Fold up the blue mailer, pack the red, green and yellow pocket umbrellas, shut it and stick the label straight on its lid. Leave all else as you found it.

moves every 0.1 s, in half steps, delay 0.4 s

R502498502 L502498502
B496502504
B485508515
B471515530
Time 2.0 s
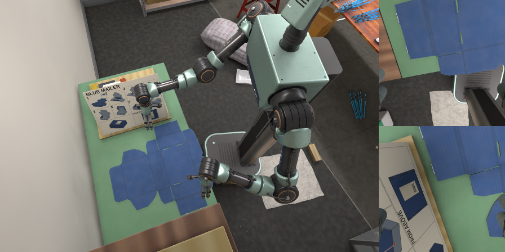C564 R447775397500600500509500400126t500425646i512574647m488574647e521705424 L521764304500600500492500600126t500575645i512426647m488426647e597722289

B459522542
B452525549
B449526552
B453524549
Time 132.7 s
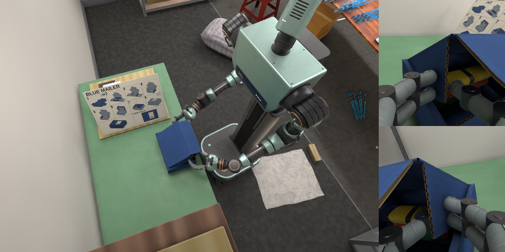C564 R485791388431518430434522572001t500493645i512510646m488513648e587742461 L508789338406523526525491596020t500520645i512483647m488483646e629746357

Rt500509497i500495499m500487495 L493440519464536501500
L494442529467528504500
L489456539478520501500
L482470544488512496500
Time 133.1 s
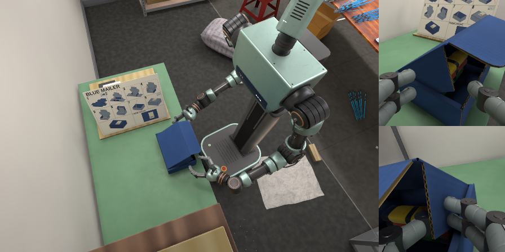C564 R485791387431518430434522572001t500493645i512510646m488513648e587742461 L513783331425532558563510577061t500539646i512461646m488462646e625747334

L477488551499502494500
L474502557507494491500
L472510557512492487500
L473512551512490487500
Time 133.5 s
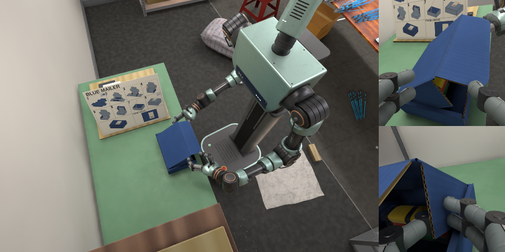C564 R485791387431518430434522572001t500493646i512510646m488513648e587742460 L511772337438545564578527557061t500540646i512461646m488461646e619748335

L481510534509492491500
L491508519507496495500
L497504506
hold
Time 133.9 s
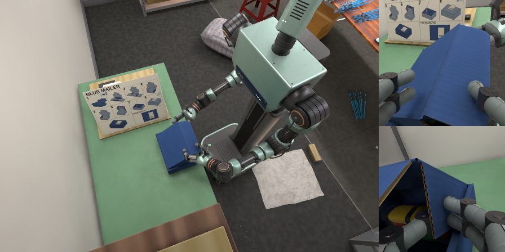C564 R485791387431518430434522572001t500494646i512510646m488513648e587742460 L506771348440548564578520559061t500540646i512461646m488461646e611749348

hold
hold
R500500500504496501500t500505498i500498499m500493497
R500500502506494501500t500501500i500499500m500499500
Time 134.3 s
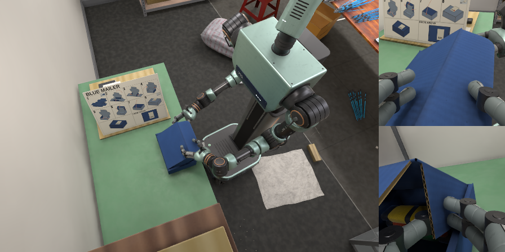C564 R485791387431518430434522572001t500493646i512510646m488513648e587742460 L503773353440547564577513563062t500540646i512461646m488461646e608749354

R501498504510490503500t500498500i500501500m500502500
R505494509511488506500t500497500i500503500m500503500
R516492514509484507500t500496500i500504500m500504500
R527490522507478509500t500489499i500508500m500506499
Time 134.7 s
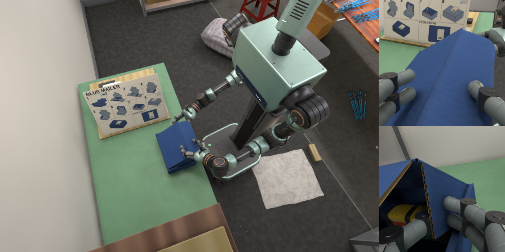C564 R485791387432519430433520571001t500493646i512510646m488513648e587742461 L503773353439547564577513563062t500540646i512461646m488461646e608749354

R525486536509466511500t500484499i500511500m500508499
R514480546510454514500t500485498i500507500m500504499
R489480547519444509500t500494499 Lt500500499
R465482538528444500500
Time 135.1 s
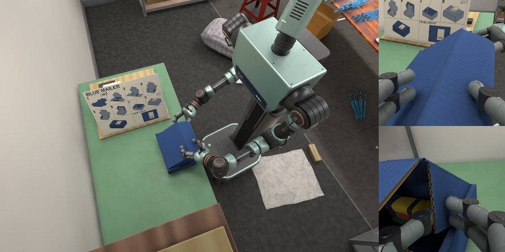C564 R487790390438522424425512565009t500489646i512513646m488517648e586741465 L503773353440547564577513563062t500540646i512461646m488461646e608749354

R455490518531464482500t500503501
R456496500531486468500
R459502490530500462500 L502500498
R456504486532504456500
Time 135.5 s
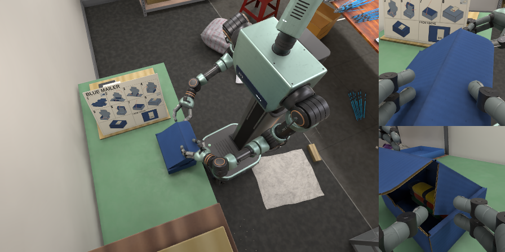C564 R489787398466528410406501535029t500475645i512521646m488522647e575739485 L503773353439547564577513563062t500540645i512461646m488461646e608749354

R446506482538510445500 Lt500500501
R436510479543514437500
R426516468538514443500
R417520454529510453500
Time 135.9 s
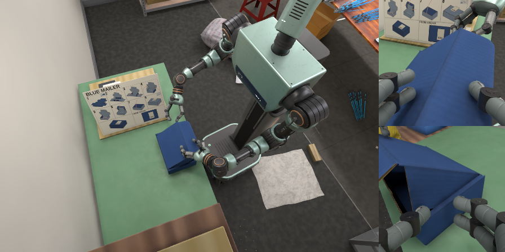C564 R479787399486553416405517526027t500478646i512521646m488522647e556740489 L503773353440547564577513563062t500540645i512461646m488461646e608749354

R419522442515506468500 Lt500499500
R422524435500502484500 L504498501500500500500
R445524432493500495500 L502500500498500502500
R476516428488500498500 L502504502495504507500
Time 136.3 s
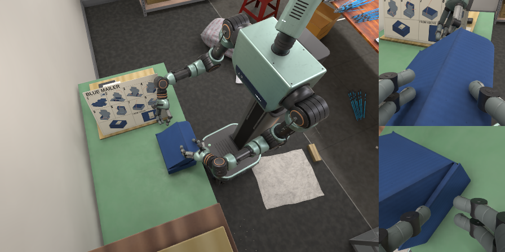C564 R465791394507575434421545542027t500478646i512521646m488522647e535745471 L503773353440548564577513563063t500541646i512461646m488461646e608749354

R507512434486502500500 L500512502488508514500
R526506443486502500500 L500522502479512523500t500499500
R532502460490500499500 L496528501476514527500
R527500479 L492528499478512525500
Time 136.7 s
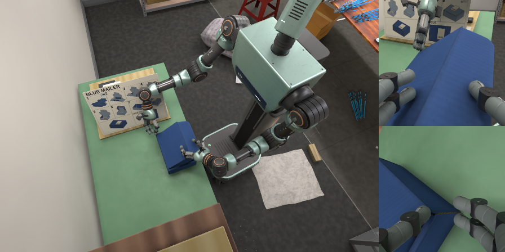C564 R450796380516573433428555543027t500478646i512521646m488522647e515739449 L502774353439548564577515562062t500541646i512461646m488461646e608749354

R519500493 L487526494483508518500
R510498499 L481522491
Rt500499500 L477518489500498502500
R504502501500500500500 L478512487506494497500
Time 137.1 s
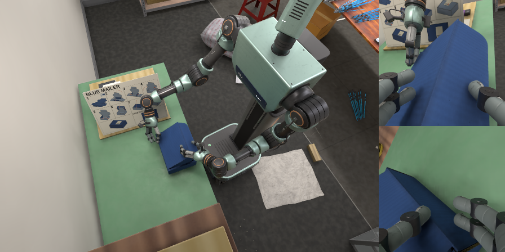C564 R455798369516567427429559538027t500478646i512521646m488522647e515739442 L502779354437546563578536552062t500540646i512461646m488461646e609749355

L483508490507494495500
hold
Rt500498500 Lt500496499
hold
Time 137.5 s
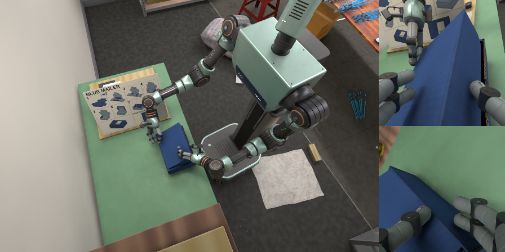C564 R456797368516567427429559538026t500479646i512521646m488522647e518740442 L498783352436545562577541549063t500542646i512461646m488461646e606749353

Lt500495499
L500502500t500498500i500498500m500497500
L500506500498500502500
L502514500495504503500
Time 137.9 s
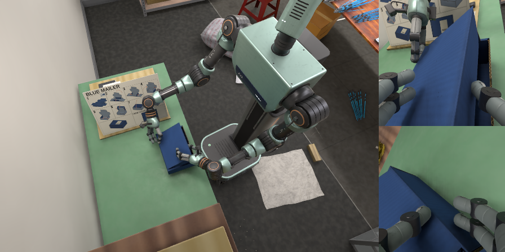C564 R456798368516566427429559538026t500478645i512521646m488522647e518740442 L496784351436545562577538552064t500542645i512461646m488461646e604749352

L506518503493506505500
R499496504 L511520506497504495500
R495492509t500499501 L519516507505496478500
R487480518499500504500 L522514505513490467500
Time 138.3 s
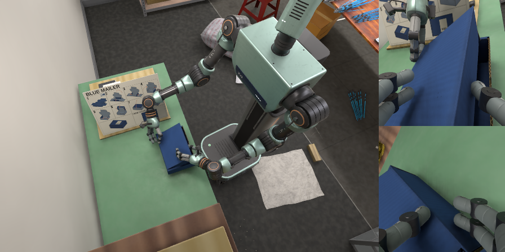C564 R456798368516566427429559538027t500478645i512521646m488522647e518740442 L496785351436545562577539551066t500542645i512460646m488459646e604749352

R481466532501500508500t500501500 L522520505513484463500t500497500m500504500
R487454551502498514500 L518526504510484473500t500498501m500506500
R503446565500494526500 L514526504503490490500t500500501m500507500
R518442573501492536500 L512524502500494502500t500501500
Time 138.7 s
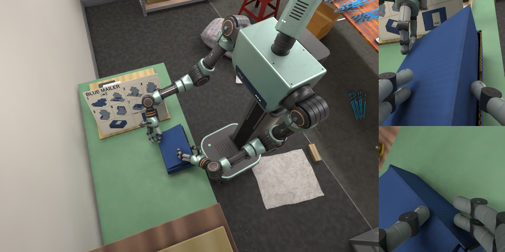C564 R455797370516567427429559538028t500477646i512521646m488522647e517740443 L499789352440550562580533551069t500543645i512459646m488454646e604749352

R526440578502492541500 L512520502499496506500t500502499m500508500
R526442576502492541500 L508514499499498506500
R525446568501490538500 L504508501t500501500m500508500
R518460547500492526500
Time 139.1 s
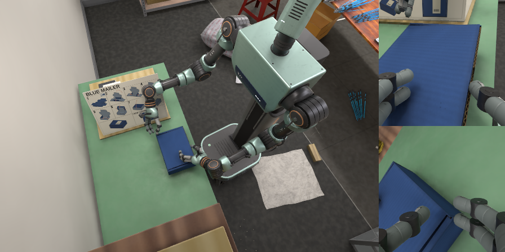C564 R454787381508569428420547537027t500477646i512521646m488522647e521742453 L501794353442555560579520558066t500541646i512459646m488455647e605749354

R509482521500496512500 Lm500507500
hold
Lm500508500
hold
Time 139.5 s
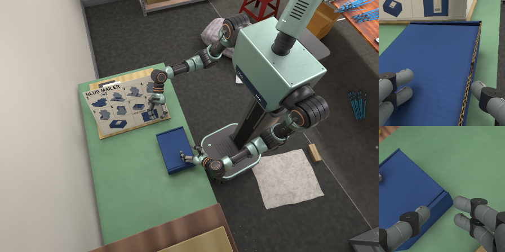C564 R459776397492571430408521532027t500477645i512521646m488522647e531742475 L502796353439553559577524559067t500543645i512459646m488457647e607749354

hold
R520498519501502508500 L506496501
R539500542504506517500 L508484497
R557504566508508527500 L515468492
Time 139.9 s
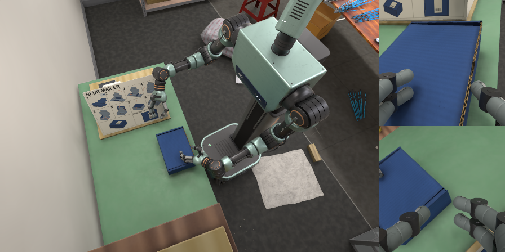C564 R459775398490571430407518532027t500477645i512521646m488522647e533741480 L502796353438553558577524559067t500543646i512459646m488458647e607749354

R567506582511510534500 L523454483m500499500
R562506581513510536500 L527454478m500495500
R546506573514510532500 L526460475
R533508567514510530500 L524466475m500496500
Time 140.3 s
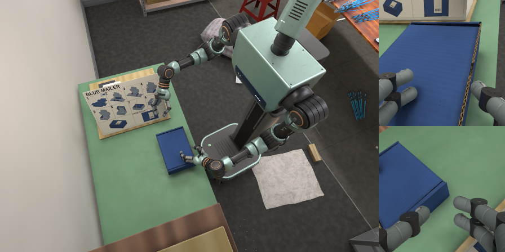C564 R464775404482571432407510535027t500477645i512521646m488522647e537739487 L503794352439553559577523559064t500543646i512459646m488464647e608749354

R527510566514508530500 L522468473
R519512567516508528500 L522470473
R511510568518510529500 L522470473m500499500
R503510567518510529500 L522472473500500502500
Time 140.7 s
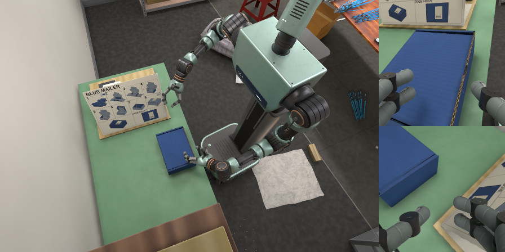C564 R475777421460571442410483541027t500477645i512521646m488522647e550723511 L508785348439553559577523559066t500543646i512459646m488460647e613749351

R500512571522510529500 L522472471
R491514580530510534500 L523470463
R485514583533510537500 L524468461
R486508557523508525500 L518476472
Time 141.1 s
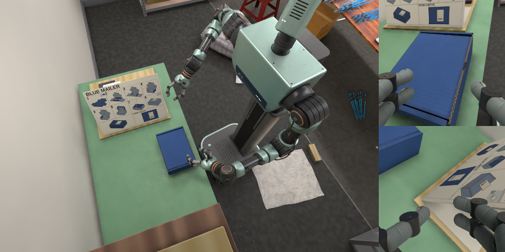C564 R478779436442567453419460543027t500477645i512521646m488522647e553708522 L512779342439553559577523559066t500543646i512459646m488459647e618749344

R492504527512504514500 L510488487
R497500510
hold
R500498500
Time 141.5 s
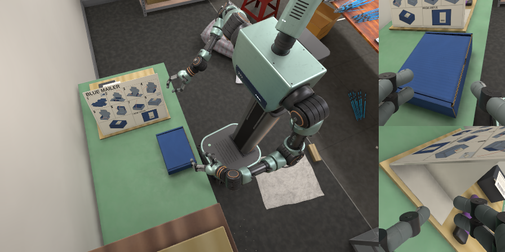C564 R476783452425559471434434536027t500477645i512521646m488522647e559705523 L517773334439553559577523559066t500543646i512459646m488459647e624747334

hold
hold
hold
hold
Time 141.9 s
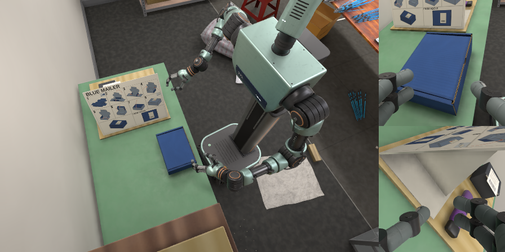C564 R475783455423557473437431535027t500477645i512521646m488522647e562706523 L517772333439553559577523559066t500543646i512459646m488459647e625746331

hold
R500500498 B500499501
B498493505
R500498500 B494483511
B491471519
L501496508 B488460527
B485450534
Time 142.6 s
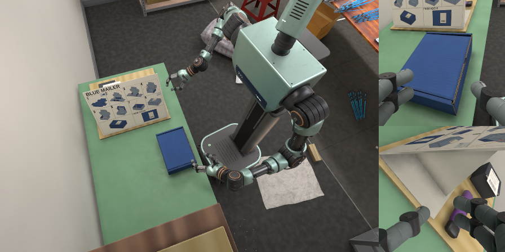C564 R475783454423557473437431535027t500477645i512521646m488522647e562707523 L517772333439553559577523559066t500543646i512459646m488459647e625746331

B483444538
B482439541
B482438542
B482437542
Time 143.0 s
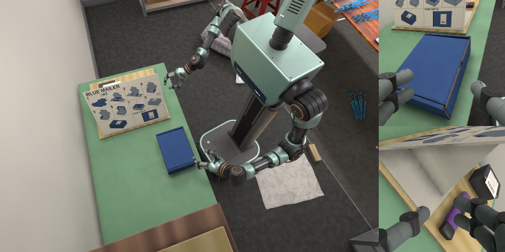C564 R470782458424557469435431531027t500477645i512521646m488522647e553706532 L519772339436553556574523563066t500543646i512459646m488459647e627746344

B483441540
B484447536
B486453532
B488462526
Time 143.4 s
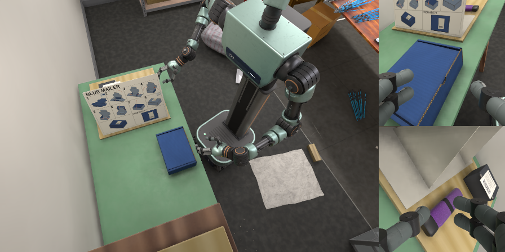C564 R459783470428557460432431523027t500477645i512521646m488522647e533707552 L522772358429553547566523572066t500543646i512459646m488459647e629746374

B491472520
B495483512
hold
hold
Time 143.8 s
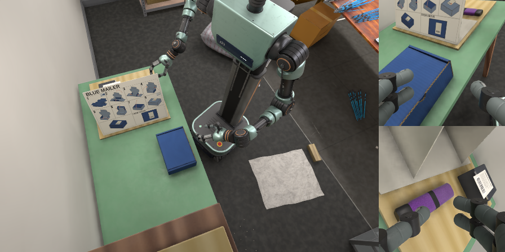C564 R447783479433557452429431516027t500477645i512521646m488522647e512707568 L522772374425553539557523579066t500543646i512459646m488459647e627746402

hold
hold
hold
hold
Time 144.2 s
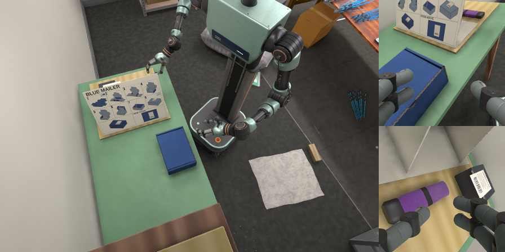C564 R443783481435557450429431513027t500477645i512521646m488522647e504707573 L522772380423553536554523581066t500543646i512459646m488459647e626746412

hold
hold
hold
R487504494505500507500
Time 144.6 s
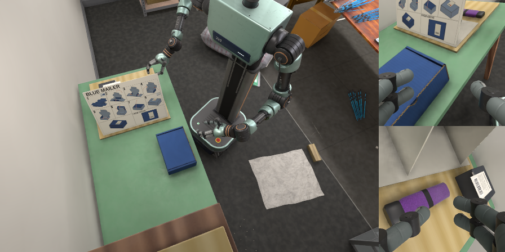C564 R443783480435557450429431513027t500477645i512521646m488522647e504707572 L522772379423553536554523581066t500543646i512459646m488459647e626746411

R465514489512502516500
R434526481522504529500
R407536471529504540500
R390540463531504541500
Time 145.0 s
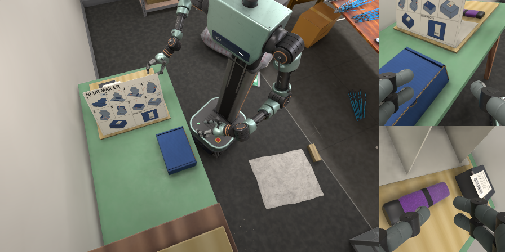C564 R443783480435557450429431513027t500477645i512521646m488522647e504707573 L522772379423553536554523581066t500543646i512459646m488459647e625746411

R384538462529504536500
R390530463522504529500
R409522469514504518500
R436512479509502509500
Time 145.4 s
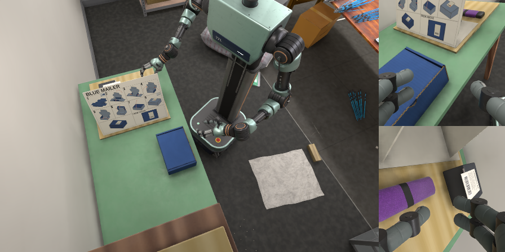C564 R429788477423550459444417503027t500477645i512521646m488522647e514725560 L522772379423553536554523581066t500543646i512459646m488459647e625746411

R465504491503500505500
R486500498
hold
hold
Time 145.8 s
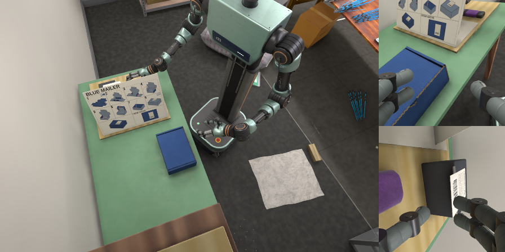C564 R406795469413538469463408489027t500477645i512521646m488522647e508740538 L522772379423553536554523581066t500543646i512459646m488459647e625746411

hold
hold
hold
hold
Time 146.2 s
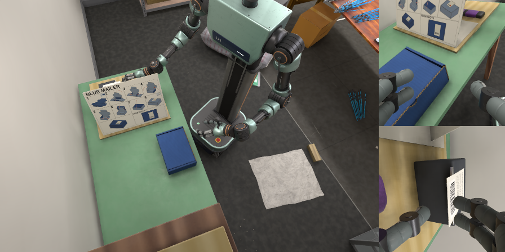C564 R401796468412537470465407488027t500477645i512521646m488522647e505741535 L522772379423553536554523581066t500543646i512459646m488459647e626746411

R501498504
hold
R502498502
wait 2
R496496497
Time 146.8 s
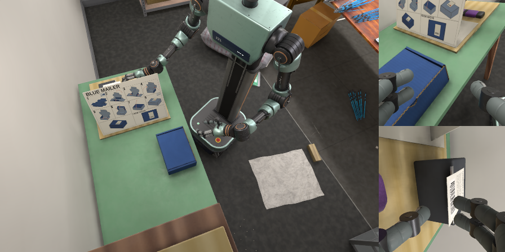C564 R401796468412537470465407488027t500477645i512521646m488522647e505741535 L522772379423553536554523581066t500543646i512459646m488459647e626746411

R487496494
R475498492
R467498489
R467498489
R473498490
R482498496
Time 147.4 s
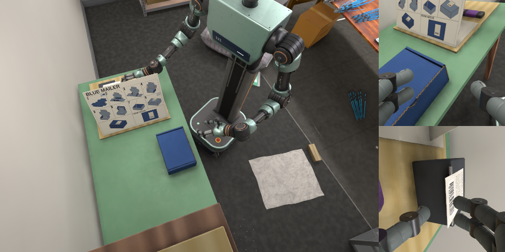C564 R399796467412537470465407488027t500477645i512521646m488522647e504742534 L522772379423553536554523581066t500543646i512459646m488459647e625746411

hold
R500498500
hold
hold
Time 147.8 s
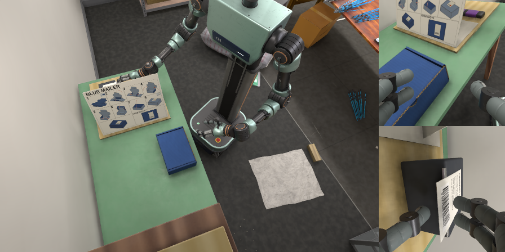C564 R392796465412537470465407488027t500477645i512521646m488522647e500742530 L522772379423553536554523581066t500543646i512459646m488459647e625746411

hold
Rt500505500i500496500m500494500
hold
Rt500505500i500496500
Rt500505500i500496500m500494500
Rt500505500i500496500m500494500
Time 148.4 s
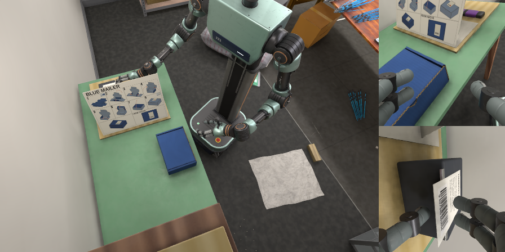C564 R391796465412537470465407488027t500477645i512521646m488522647e499742529 L522772379423553536554523581066t500543646i512459646m488459647e626746411

Rt500505500i500496500m500494500
Rt500505500i500496500m500494499
Rt500505500i500496500m500494499
Rt500505500i500496500m500494500
